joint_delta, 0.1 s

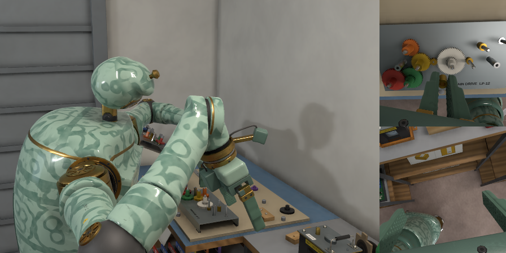R joints 111 75 -61 131 146 -122 81, 399 -293 316, 39 14 -91, 34 -94 0, 110. L joints 111 85 -99 136 127 -110 92, 342 347 126, -1 0 -100, 9 -100 0, 12. Torso joints 270. Base. Camera 292 -1085 680, 0 97 -24, 100 0 0

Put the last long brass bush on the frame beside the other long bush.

R501500500499501500500500 L497386489460479542551489 B500500500
